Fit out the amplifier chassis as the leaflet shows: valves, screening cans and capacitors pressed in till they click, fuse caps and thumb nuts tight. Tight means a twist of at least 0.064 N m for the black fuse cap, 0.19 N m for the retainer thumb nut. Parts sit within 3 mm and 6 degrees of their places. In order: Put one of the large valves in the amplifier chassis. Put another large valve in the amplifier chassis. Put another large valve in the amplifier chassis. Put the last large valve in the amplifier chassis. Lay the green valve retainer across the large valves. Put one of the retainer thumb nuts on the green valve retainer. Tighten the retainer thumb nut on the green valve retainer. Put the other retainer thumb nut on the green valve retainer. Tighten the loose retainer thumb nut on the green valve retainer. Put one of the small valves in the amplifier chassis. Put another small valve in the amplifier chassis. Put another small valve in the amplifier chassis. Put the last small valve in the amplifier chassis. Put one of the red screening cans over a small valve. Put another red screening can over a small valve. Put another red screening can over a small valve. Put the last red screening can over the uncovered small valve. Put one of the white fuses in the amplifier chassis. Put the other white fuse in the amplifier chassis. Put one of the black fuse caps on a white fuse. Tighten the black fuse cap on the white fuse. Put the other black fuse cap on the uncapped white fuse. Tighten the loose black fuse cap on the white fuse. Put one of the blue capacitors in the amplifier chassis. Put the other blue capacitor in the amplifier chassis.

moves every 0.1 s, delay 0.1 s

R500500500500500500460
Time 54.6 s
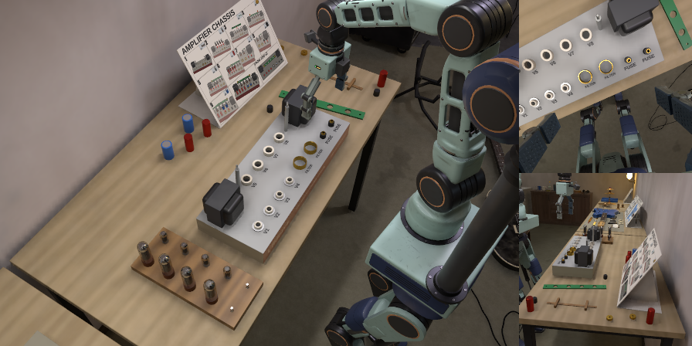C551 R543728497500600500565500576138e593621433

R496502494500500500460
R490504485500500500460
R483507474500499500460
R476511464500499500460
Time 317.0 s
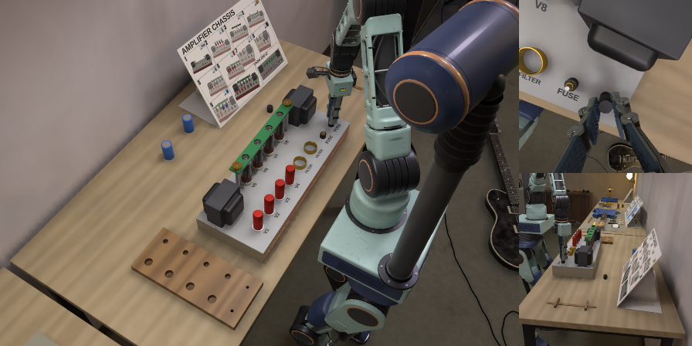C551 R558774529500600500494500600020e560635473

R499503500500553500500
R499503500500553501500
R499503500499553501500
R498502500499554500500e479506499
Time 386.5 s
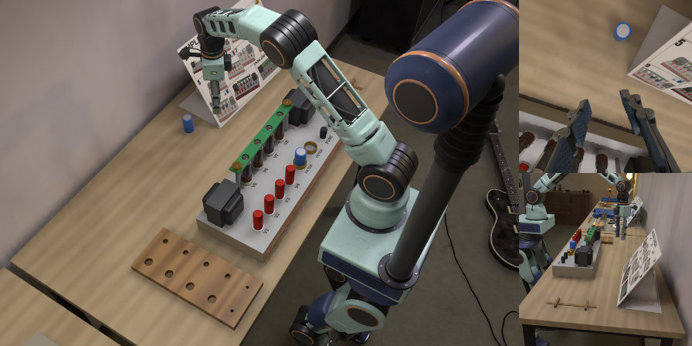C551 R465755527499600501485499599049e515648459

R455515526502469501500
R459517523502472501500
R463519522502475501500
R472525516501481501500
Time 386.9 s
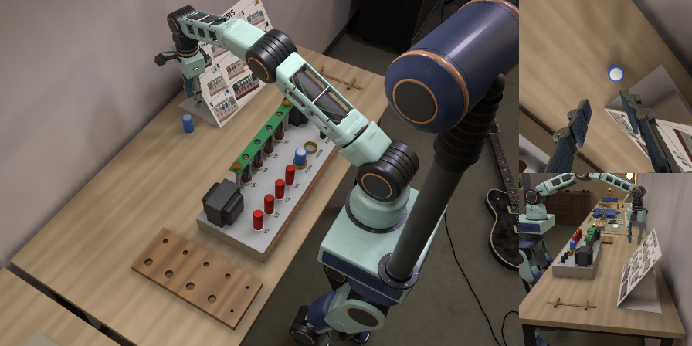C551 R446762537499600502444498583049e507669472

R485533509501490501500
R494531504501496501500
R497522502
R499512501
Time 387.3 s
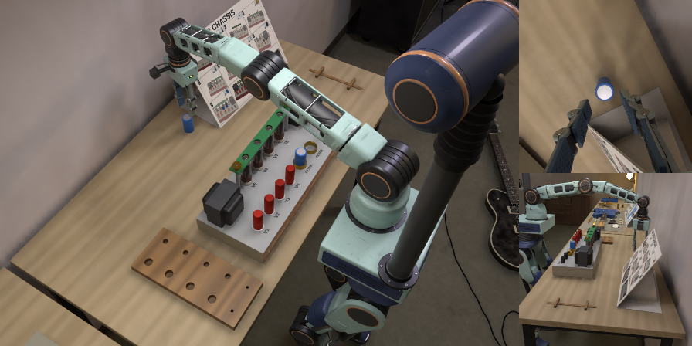C551 R441775540498600502433497574049e504688478

R500505500
hold
R499500500
hold
R500500500500500500508
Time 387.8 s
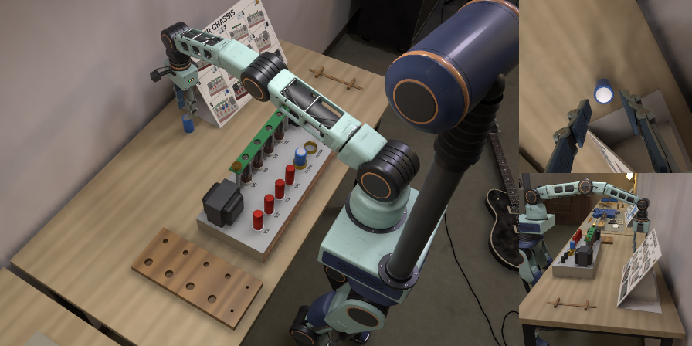C551 R440777541497600502433497574049e504689478

R499506499
R497517498
R496525497
R498525499
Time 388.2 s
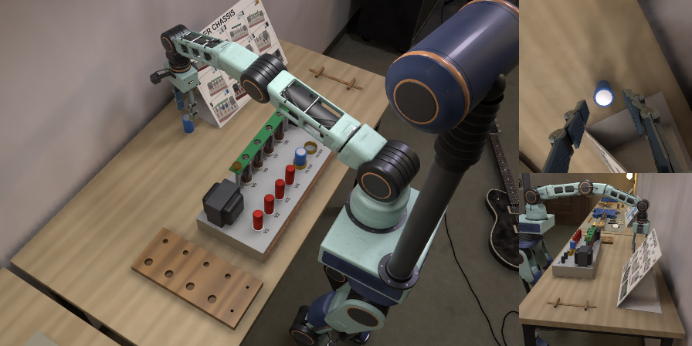C551 R440779540497600502433497574057e503692478

R500520500
R500515501
R500509500
hold
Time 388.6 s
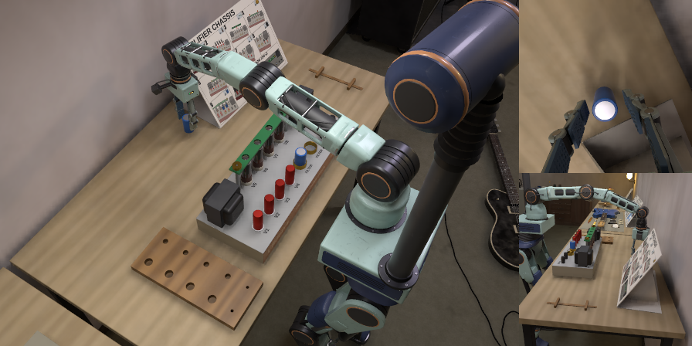C551 R439789540498600502433497574057e503698479

R500500500
hold
R500500500500500500469
hold
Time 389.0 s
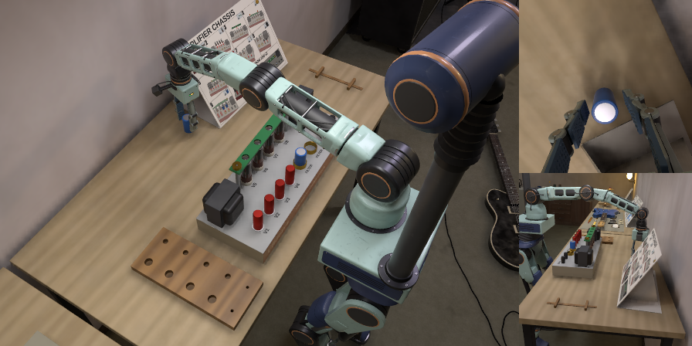C551 R439790540497600502433497574057e503698479

hold
hold
hold
hold
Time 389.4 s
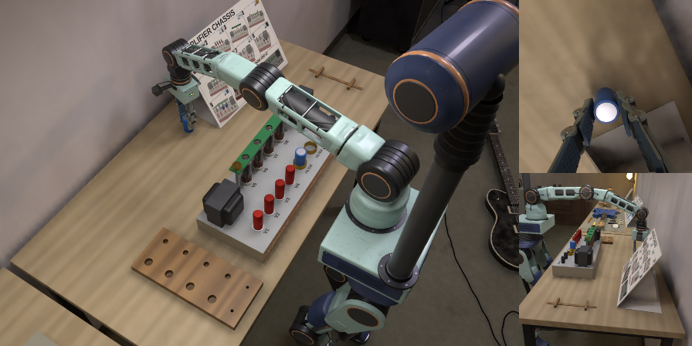C551 R439790540497600502433497574034e503698479

hold
R502494500
R507483498
R518477494
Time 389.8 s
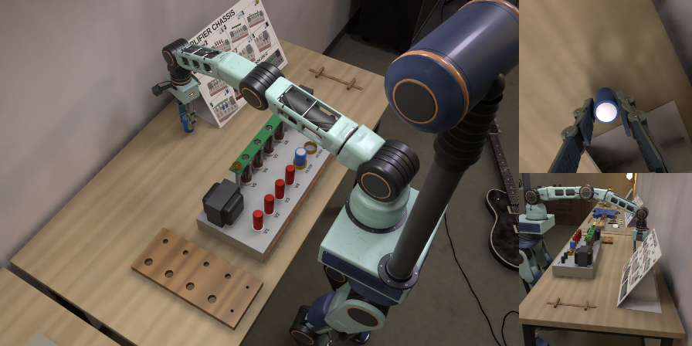C551 R440790540497600502433497574034e503696479

R531478489
R541482486e514440484
R548483484e517445484
R550483486499502499500
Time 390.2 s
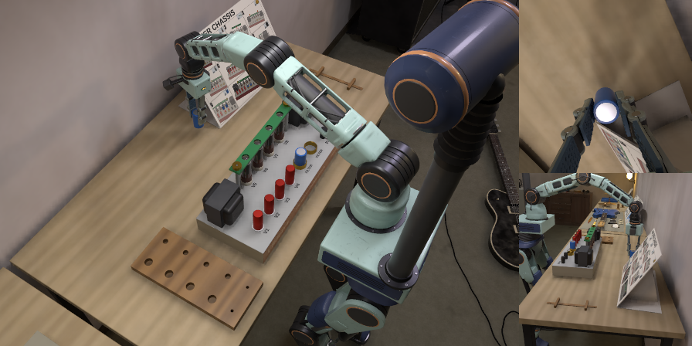C551 R452780536496600503433495574034e507672474

R550479494499504499500
R549474502499505499500
R546470509499506499500
R544468511498508498500
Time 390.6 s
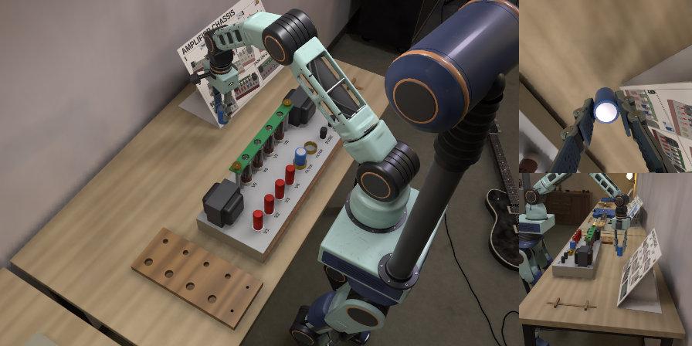C551 R473771533496600503436495577034e518653469

R543467509498509498500
R543466507499509499500
R542465503499509500500
R542464499499509499500
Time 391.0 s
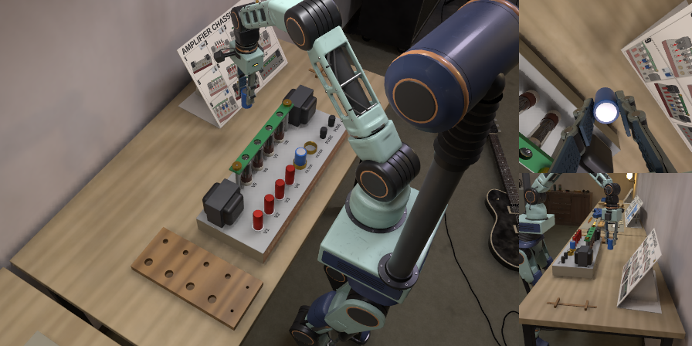C551 R492756537498600502446497584034e529642467

R541463495499509499500
R539466489499510499500
R542472483499511499500
R543482475498512499500
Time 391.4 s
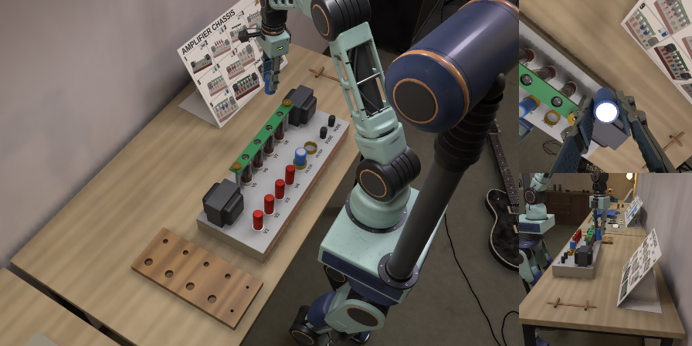C551 R510740535498600502459497591034e541631459

R542492469498512499500
R538505466499511499500
R531521466499510499500
R524534468498508499500
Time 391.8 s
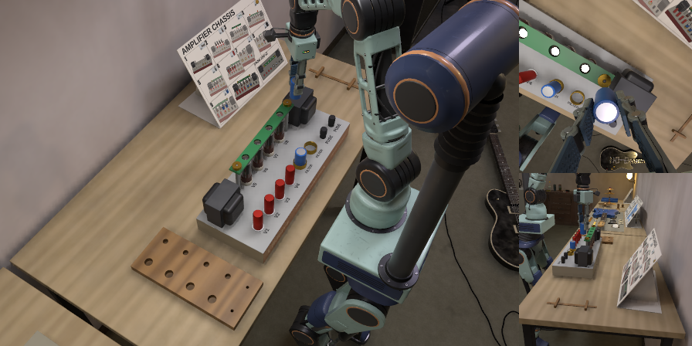C551 R529736522498600502476498597034e553623447

R518542472499506499500
R514543476500505499500e491504505
R511539480500505500500
R509532484500503500500
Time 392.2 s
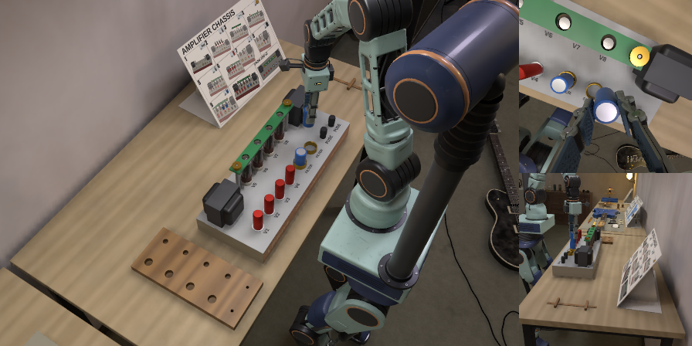C551 R537753509499600501486499599034e554623446

R506523490500502500500
R503514494
R501506497
hold
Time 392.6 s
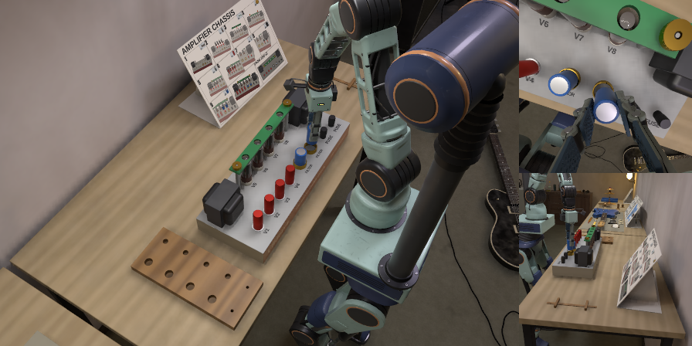C551 R540764504499600501490499599034e551625449

hold
R499505499501500499500
R498510497
R498510497501500499500
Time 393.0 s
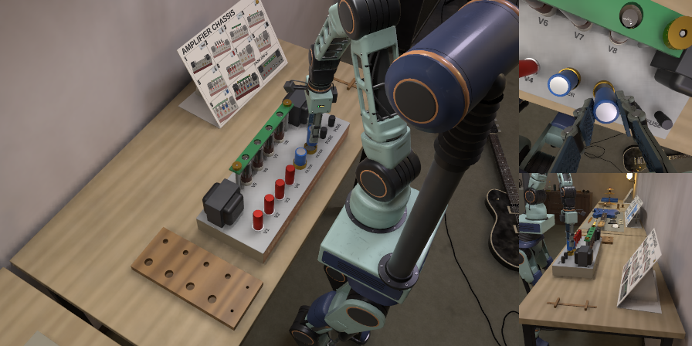C551 R540765504500600501490499599034e550625450

R499508499501500500500
R500508500
R500509500
R501510500
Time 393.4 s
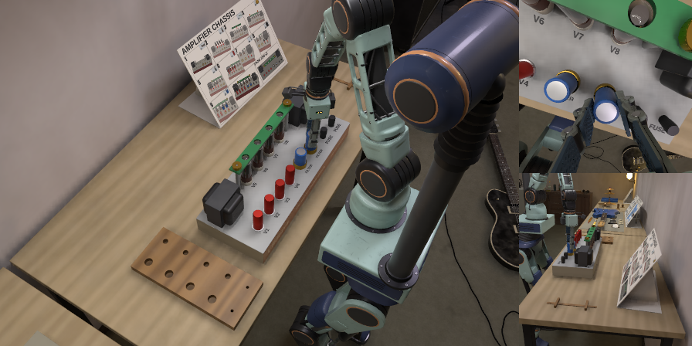C551 R540769503500600503490497599034e548626452

R501510500
R501506500
hold
hold
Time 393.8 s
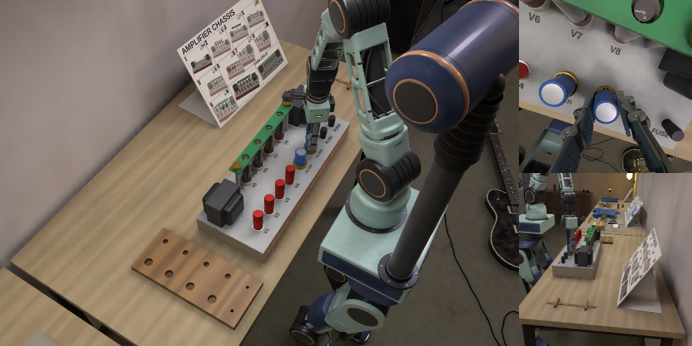C551 R540772503500600502490498599033e547627455

R501501500
R501499500
R501498500
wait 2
R501498500500500499514
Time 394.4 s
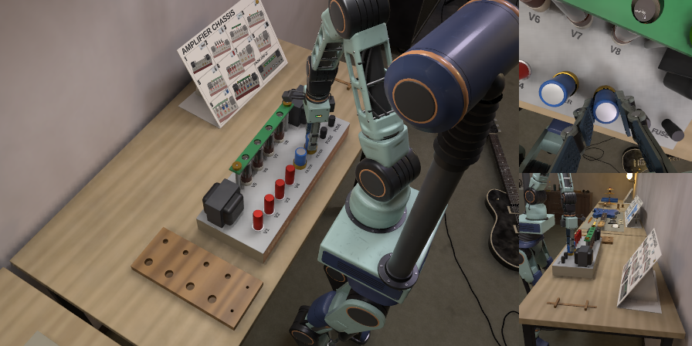C551 R540772503500600502490498599033e547627454

R501498500500500499512
hold
hold
R499495500
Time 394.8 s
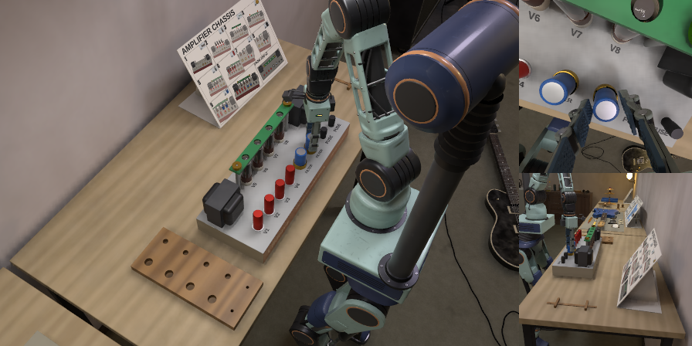C551 R540772503501600503490498599046e547627454

R500484499
R500471502
R500461506
R499457513499500500500
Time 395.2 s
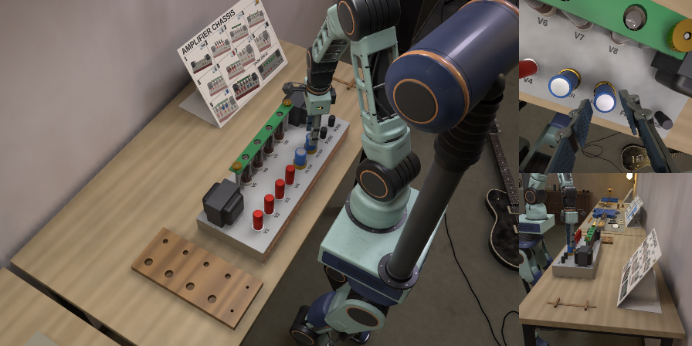C551 R540763504501600503489497599046e550624449

R498458521
R497459528498500500500
R497459530
R497463529499500500500
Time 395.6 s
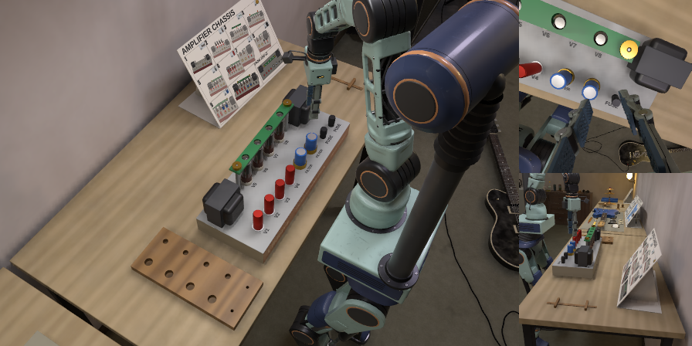C551 R539744513500600501490499599046e556621443

R497467525
R498475520
R499483514499500500500
R499491509
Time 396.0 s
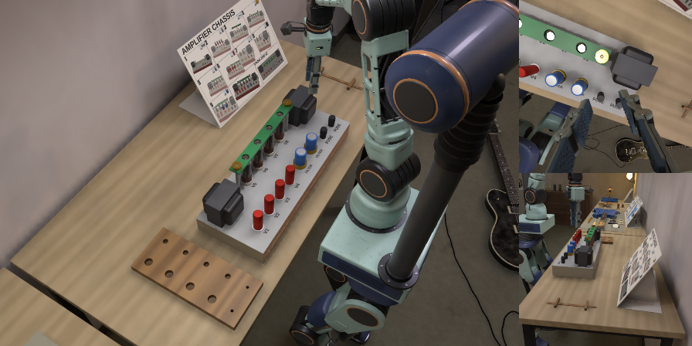C551 R538730523500600500490500599046e556622445

R500497504
hold
hold
hold
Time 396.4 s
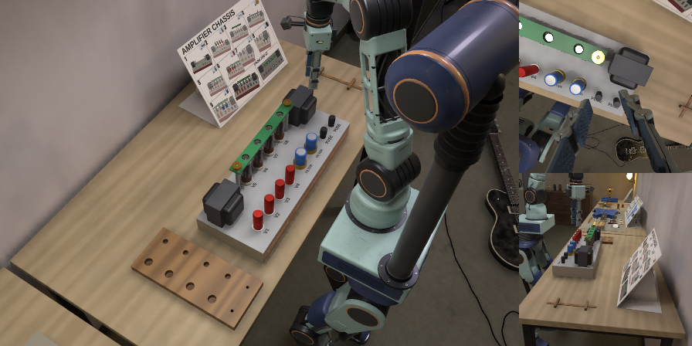C551 R538729525500600500490500599046e555623446

hold
hold
hold
hold
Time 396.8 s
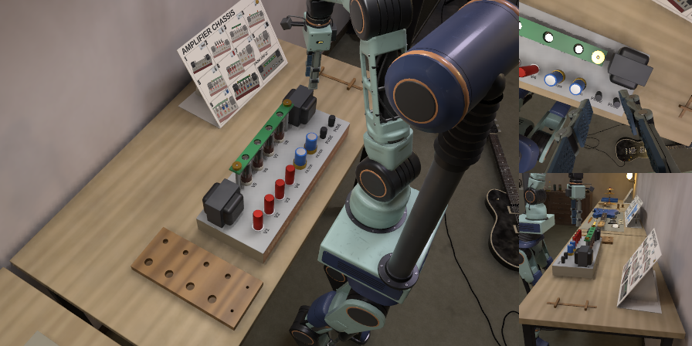C551 R538729525500600500490500599046e555623446

hold
hold
hold
hold
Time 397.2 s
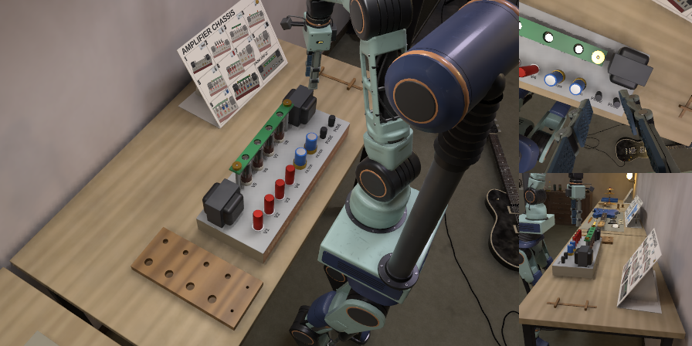C551 R538729525500600500490500599046e555623446

done
